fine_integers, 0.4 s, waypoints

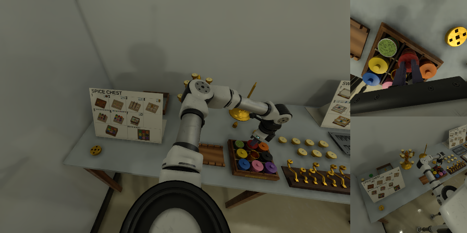R 605 -419 90, 0 1 -100, 61 -79 -1, 14. Base. Head 0 48. Camera 249 0 696, 67 0 -74, 0 -100 0
60544,-41912,8969,-29686,-10092,-7,1387,0,0,0,-7,8391

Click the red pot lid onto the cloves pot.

60599,-41896,7268,-29698,-10098,-23,0,4,4,0,18,8413
